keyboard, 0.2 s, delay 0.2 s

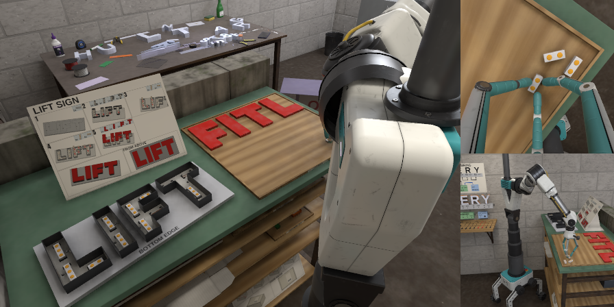R 357 666 957, 0 100 0, 59 0 -81, 22, tips 0 -17 200, 15 9 199, -15 9 199. Base. Camera 1549, -2 60 80, 100 3 0

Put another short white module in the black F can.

> x19 thumb 0 3 0 index -2 -2 0 middle 2 -1 0
